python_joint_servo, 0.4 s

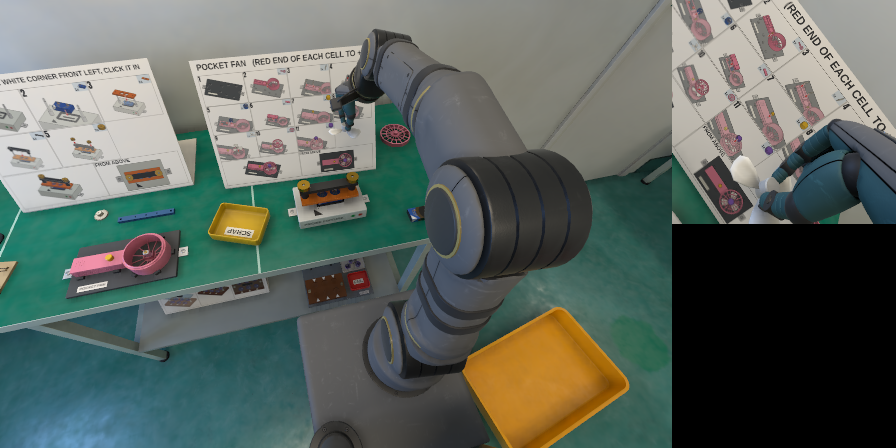R joints 8 1 3 104 12 40 -20, 509 -1 194, 1 0 -100, 99 15 1, 4, tips 13 28 105, 13 52 106, 6 37 56. Torso joints 442. Base. Camera 7 143 600, 52 -13 -84, -23 -97 0
arm.servo_j([0.131, 0.011, 0.047, 1.807, 0.218, 0.696, -0.355])
arm.gripper.move(0.004)
arm.move_thumb(0.013, 0.028, 0.105)
arm.move_index(0.013, 0.052, 0.106)
arm.move_middle(0.006, 0.037, 0.056)
torso.move(0.442)
base.move(0.000, 0.000, 0.000)

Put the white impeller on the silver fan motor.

arm.servo_j([-0.012, 0.058, 0.179, 1.735, 0.169, 0.711, -0.282])
arm.gripper.move(0.000)
arm.move_thumb(0.014, 0.036, 0.103)
arm.move_index(0.014, 0.045, 0.104)
arm.move_middle(0.006, 0.037, 0.055)
